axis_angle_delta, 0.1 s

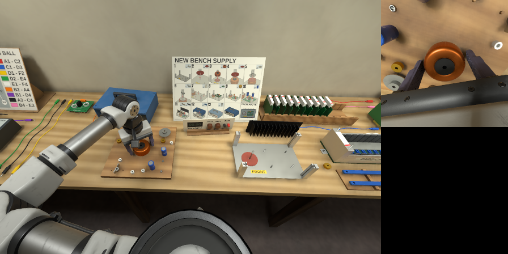R 652 205 31, 0 0 -100, -50 87 0, 81. Base. Head 0 48. Camera 249 0 609, 67 0 -74, 0 -100 0

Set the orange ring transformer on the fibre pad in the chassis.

position: 0.0 0.0 0.0; rotation: 0.14 -0.93 0.33 0.1; gripper: 5.9
base: 0.0 0.0 0.0
